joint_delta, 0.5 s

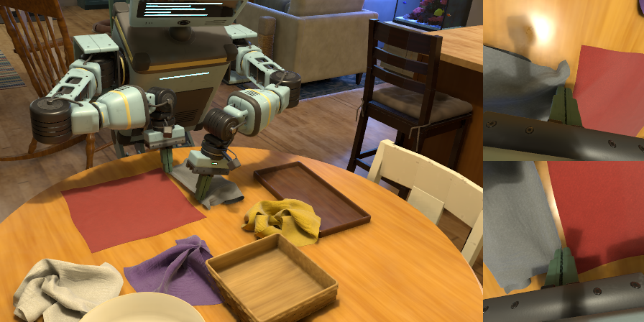R joints 118 40 -92 143 73 -92 103, 353 -136 21, 18 0 -98, 0 -100 0, 2. L joints 121 0 -92 73 93 -71 72, 536 -118 23, 0 -28 -96, 0 -96 28, 0. Torso joints 294. Base. Camera 1532 -611 717, -75 47 -47, 51 86 5

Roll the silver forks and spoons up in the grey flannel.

R497510514476554512466501 L482516518500497535478499 B500500500
